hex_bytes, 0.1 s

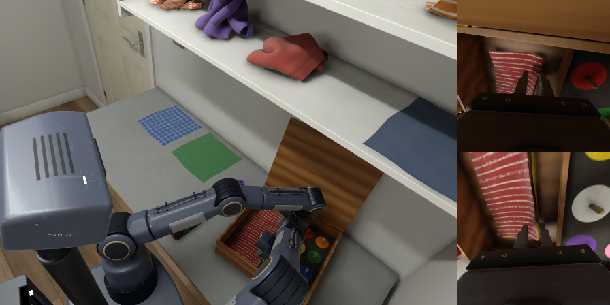R 221 999 484, -20 97 15, 78 25 -57, 23. L 321 998 622, -20 97 15, 79 25 -56, 23. Base. Camera 1835, 7 70 71, 99 -10 0

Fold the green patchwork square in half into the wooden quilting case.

7FB8237F67CE802800CAC8028267F47CE8087FECAB800800800
